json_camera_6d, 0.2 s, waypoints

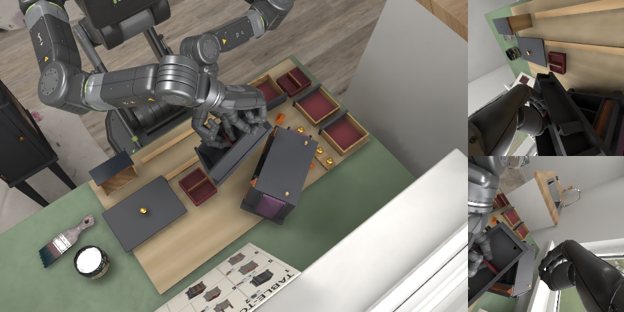R 39 -57 876, 32 71 63, 80 -56 22, 0, tips 16 42 122, 23 50 124, 6 43 119, -10 42 57, -21 38 54. L -13 -41 1019, 71 70 13, 70 -66 -26, 0, tips 16 -39 123, 23 -55 125, 6 -54 125, -10 -41 58, -20 -38 54. Base. Camera 1887, 1 -43 -90
{"right": {"position": [0.039, -0.057, 0.876], "rotation": [-0.510, -0.434, 0.742, 0.799, -0.558, 0.223], "gripper": 0.000, "thumb": [0.016, 0.042, 0.122], "index": [0.023, 0.050, 0.124], "middle": [0.006, 0.043, 0.119], "ring": [-0.010, 0.042, 0.057], "little": [-0.021, 0.038, 0.054]}, "left": {"position": [-0.013, -0.041, 1.019], "rotation": [0.094, -0.279, 0.956, 0.702, -0.662, -0.263], "gripper": 0.000, "thumb": [0.016, -0.039, 0.123], "index": [0.023, -0.055, 0.125], "middle": [0.006, -0.054, 0.125], "ring": [-0.010, -0.041, 0.058], "little": [-0.020, -0.038, 0.054]}, "base": [0.000, 0.000, 0.000]}

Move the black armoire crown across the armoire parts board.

{"right": {"position": [0.039, -0.058, 0.876], "rotation": [-0.510, -0.433, 0.743, 0.799, -0.558, 0.223], "gripper": 0.000, "thumb": [0.016, 0.047, 0.121], "index": [0.021, 0.044, 0.122], "middle": [0.005, 0.042, 0.118], "ring": [-0.010, 0.041, 0.057], "little": [-0.020, 0.038, 0.054]}, "left": {"position": [-0.029, -0.050, 1.026], "rotation": [0.074, -0.280, 0.957, 0.716, -0.653, -0.247], "gripper": 0.000, "thumb": [0.018, -0.064, 0.112], "index": [0.021, -0.042, 0.119], "middle": [0.005, -0.042, 0.119], "ring": [-0.010, -0.041, 0.057], "little": [-0.019, -0.038, 0.054]}, "base": [0.000, 0.000, 0.000]}
